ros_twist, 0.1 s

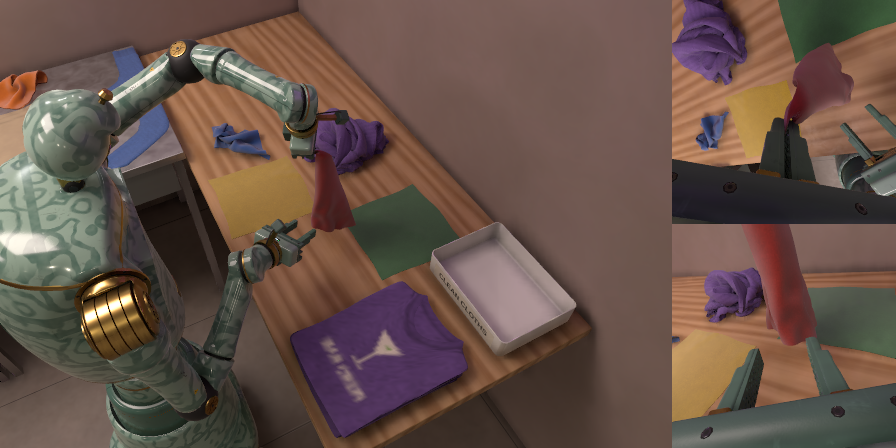R 478 -4 957, 82 45 -34, 49 -87 1, 46. L 544 63 1133, 20 29 -94, -52 -78 -35, 2. Base. Camera 198 -813 1984, 27 58 -77, 89 -45 -3

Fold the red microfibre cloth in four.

right_twist: {linear: {x: 0.059, y: 0.028, z: -0.022}, angular: {x: 0.00, y: 0.00, z: 0.00}}
right_gripper: {position: 0.042}
left_twist: {linear: {x: 0.000, y: 0.000, z: 0.000}, angular: {x: 0.00, y: 0.00, z: 0.00}}
left_gripper: {position: 0.000}
cmd_vel: {linear: {x: 0.000, y: 0.000}, angular: {z: 0.00}}
